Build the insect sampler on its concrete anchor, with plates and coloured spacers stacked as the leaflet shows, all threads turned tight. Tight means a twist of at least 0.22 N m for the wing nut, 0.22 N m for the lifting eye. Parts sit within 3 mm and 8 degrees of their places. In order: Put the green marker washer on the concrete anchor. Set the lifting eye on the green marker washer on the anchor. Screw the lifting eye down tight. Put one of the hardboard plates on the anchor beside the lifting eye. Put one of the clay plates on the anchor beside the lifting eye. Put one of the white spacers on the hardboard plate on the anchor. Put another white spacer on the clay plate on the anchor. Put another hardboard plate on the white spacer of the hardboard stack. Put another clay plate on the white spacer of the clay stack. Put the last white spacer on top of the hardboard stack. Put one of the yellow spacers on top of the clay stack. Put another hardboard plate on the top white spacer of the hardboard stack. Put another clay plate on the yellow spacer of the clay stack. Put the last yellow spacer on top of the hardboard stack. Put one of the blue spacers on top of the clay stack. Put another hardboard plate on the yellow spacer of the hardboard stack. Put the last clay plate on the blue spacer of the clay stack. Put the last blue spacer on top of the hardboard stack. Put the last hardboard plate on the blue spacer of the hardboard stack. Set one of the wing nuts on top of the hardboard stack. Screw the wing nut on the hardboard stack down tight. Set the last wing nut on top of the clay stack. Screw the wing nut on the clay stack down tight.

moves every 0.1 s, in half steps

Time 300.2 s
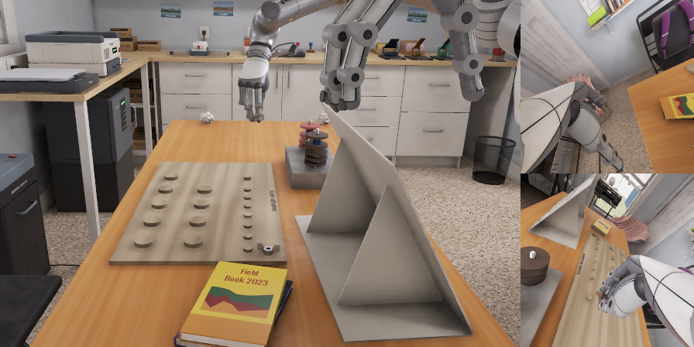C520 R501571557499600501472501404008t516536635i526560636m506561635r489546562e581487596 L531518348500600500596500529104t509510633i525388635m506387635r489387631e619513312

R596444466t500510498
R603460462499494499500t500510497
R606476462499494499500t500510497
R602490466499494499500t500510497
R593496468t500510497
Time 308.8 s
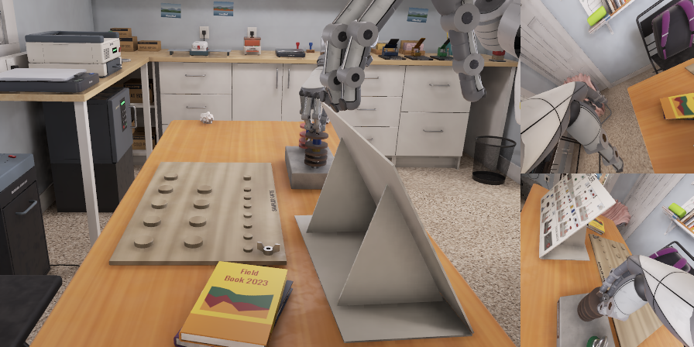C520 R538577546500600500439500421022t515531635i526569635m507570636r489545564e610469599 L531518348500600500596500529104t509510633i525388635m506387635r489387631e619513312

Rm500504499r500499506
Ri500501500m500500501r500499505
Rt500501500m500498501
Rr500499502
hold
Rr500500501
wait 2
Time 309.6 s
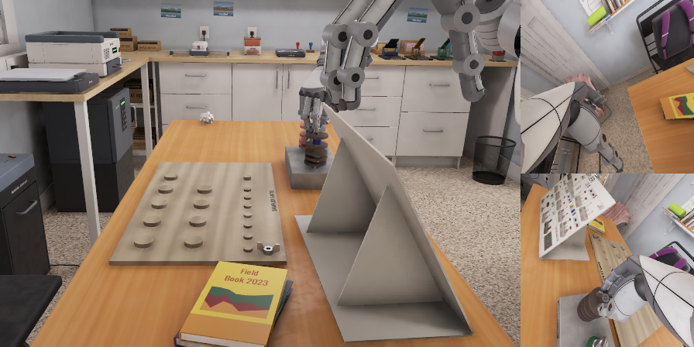C520 R538577546500600500439500421024t515531634i525571635m507571636r489544571e610469599 L531518348500600500596500529104t509510633i525388635m506387635r489387631e619513312

R509494486501492501500t499497500i500503501m500504500
R514492474501486501500t499493500i500507501m500507500
R513490467500482500500t499493500i500507500m500507500
R507492466500482500500
R500494467500482500500
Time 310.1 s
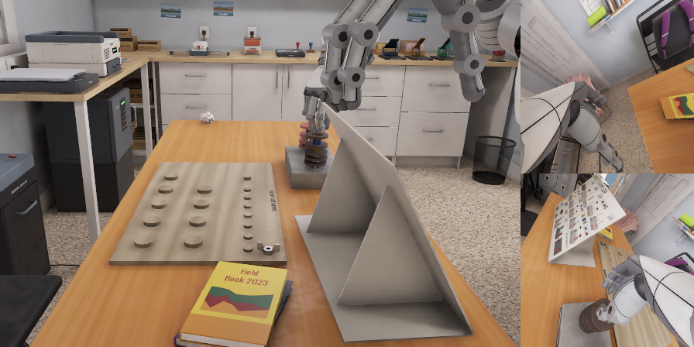C520 R540575539500600501450500413039t514523634i525578635m507578636r489544571e609470599 L531518348500600500596500529104t509510633i525388635m506387635r489387631e619513312

R494498470500482500500
R488500475499482499500
R484498482500482500500
R481498491500482500500t501504499
R480498496500482500500
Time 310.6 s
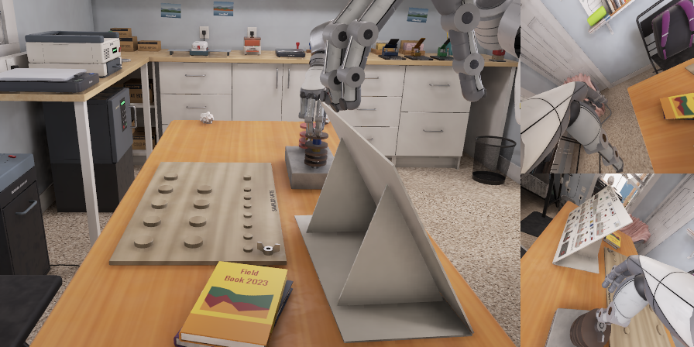C520 R537575535500600501463501407041t514521634i525579635m507578636r489544571e603475600 L531518348500600500596500529104t509510633i525388635m506387635r489387631e619513312

R480498505500482500500t501504499
R481498512500480500500
R485498519500480500500
R491500522500482500500t500498500
R499500525500482500500t499496501
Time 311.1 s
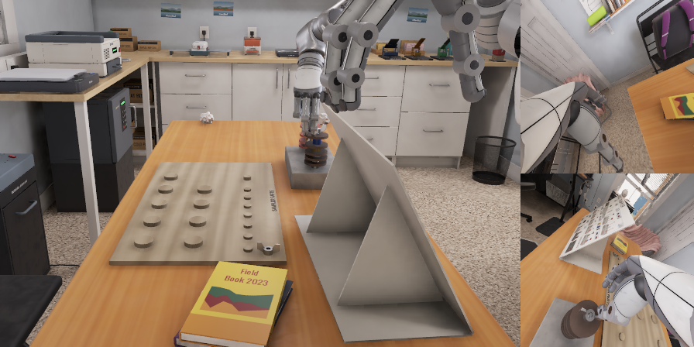C520 R532575538500600500481500402034t515528633i525579635m507578636r489544571e598478600 L531518348500600500596500529104t509510633i525388635m506387635r489387631e619513312

R506500527500482500500t499495501
R515500525500482500500t499493501
R522500524500482500500t499492501
R529500520500482500500t498491501
R532500514500482500500t499492501
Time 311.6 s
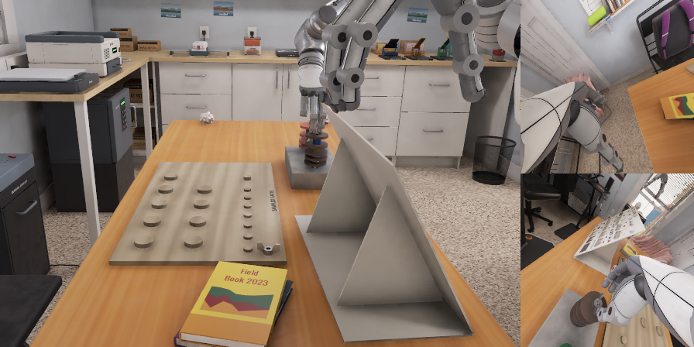C520 R537575543499600500497500400041t514522634i525579635m507578636r489544571e599477600 L531518348500600500596500529104t509510633i525388635m506387635r489387631e619513312

R534500504501482499500
R534498496501482499500
R530498488500482500500t500501500
R526498484500482500500t500503500
R519498480499482499500t501505500
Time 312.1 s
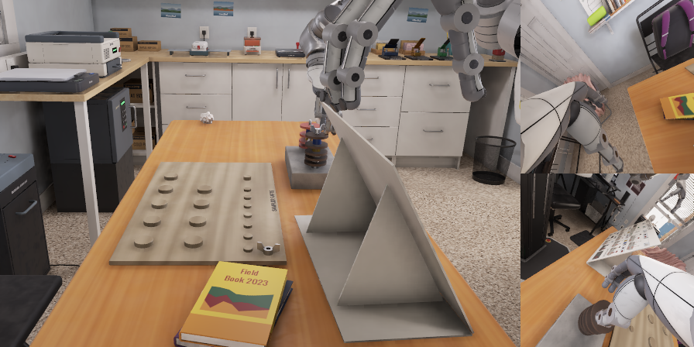C520 R544575541499600500514500401045t513517635i525579635m507578636r489544571e601476600 L531518348500600500596500529104t509510633i525388635m506387635r489387631e619513312

R514498476500482497500t501506500
R505498476500482500500t501507500
R500498476500482500500t501507499
R491498478500482500500t501507499
R485498481500482500500t501507499
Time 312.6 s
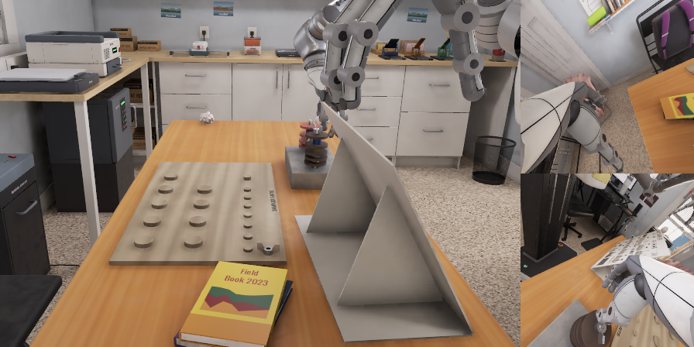C520 R544575536500600500530500405040t514522634i525579635m507578636r489544571e595479599 L531518348500600500596500529104t509510633i525388635m506387635r489387631e619513312

R481498488500482500500t501506499
R478498496500482500500
R479498503500482500500t500501500
R480498511500482503500
R484500518500482503500t499497501
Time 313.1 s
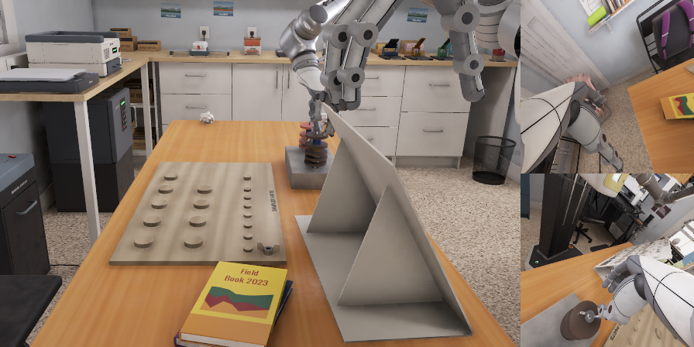C520 R539575536500600499545500411033t515530633i525579635m507578636r489544571e589484598 L531518348500600500596500529104t509510633i525388635m506387635r489387631e619513312

R489500524500482500500t499495501
R495500527500482500500t499493501
R502500528500482500500t498491501
R510500529501482501500t498490501
R516500529503482500500t498489501
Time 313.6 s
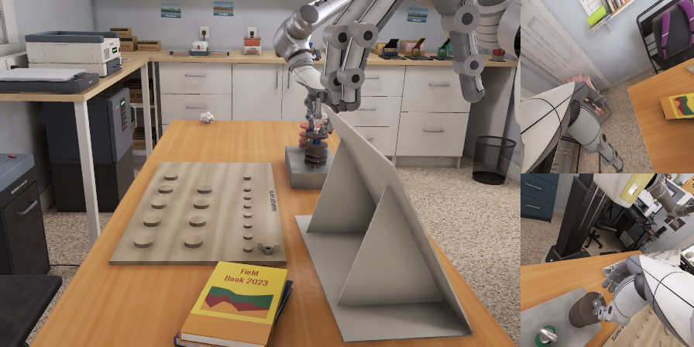C520 R538575542499600499559500419039t514523634i525579635m507578636r489544571e587485598 L531518348500600500596500529104t509510633i525388635m506387635r489387631e619513312

R523500525501482499500t499492501
R528498518500482500500
R531498510500482500500t500499500
R531498504500482500500t500502500
R528498495501482499500t501504499
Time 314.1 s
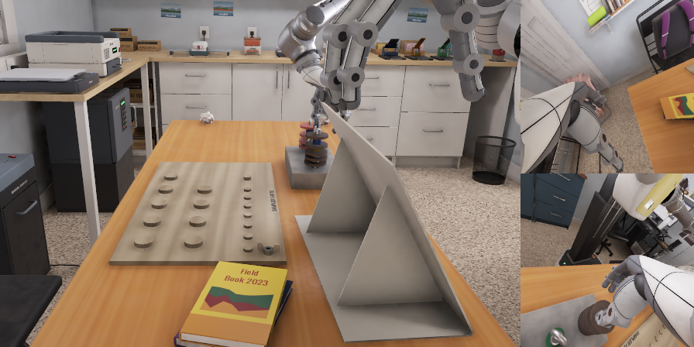C520 R545576546500600499572500430046t513516635i525579635m507578636r489544571e590483598 L531518348500600500596500529104t509510633i525388635m506387635r489387631e619513312

R524498491501484499500t501506499
R516498491500490500500t501507499
Rt501508499
Rt501508499
Rt501508500
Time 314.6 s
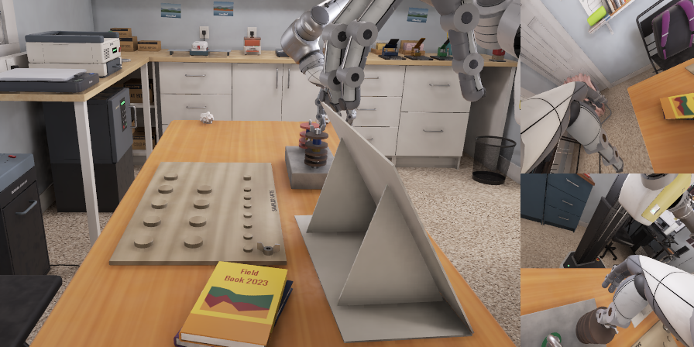C520 R547576545500600500576500435041t514521634i525579635m507578636r489544571e590483598 L531518348500600500596500529104t509510633i525388635m506387635r489387631e619513312

R503498497t501507500
hold
hold
hold
hold
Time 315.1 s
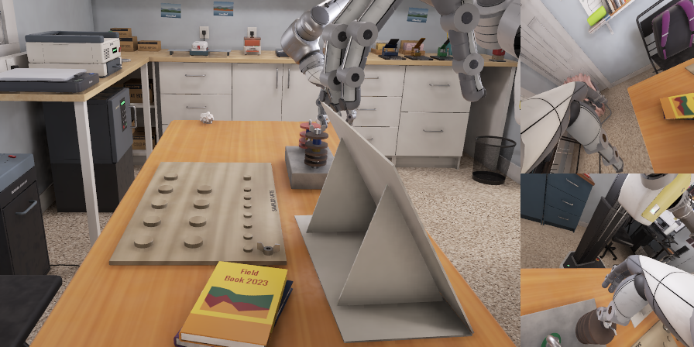C520 R547576545500600500576500435038t514524634i525579635m507578636r489544571e590483598 L531518348500600500596500529104t509510633i525388635m506387635r489387631e619513312

R507498490500492500500
R511498482500484500500
R505498476500482500500t500502499
R500498476500482500500
R494498479500482500500e467512487
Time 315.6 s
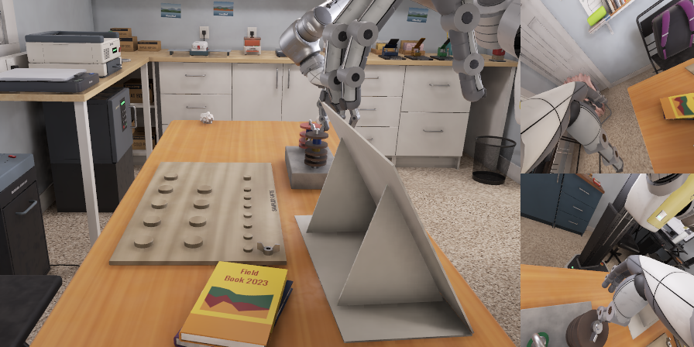C520 R548576540500600499584499446036t515526633i525579635m507578636r489544571e586486598 L531518348500600500596500529104t509510633i525388635m506387635r489387631e619513312

R487498482501480501500
R481498488501480501500t500499500
R479498495500482500500t499497501
R479498503500482500500t499496501
R478500509500482500500t499494501
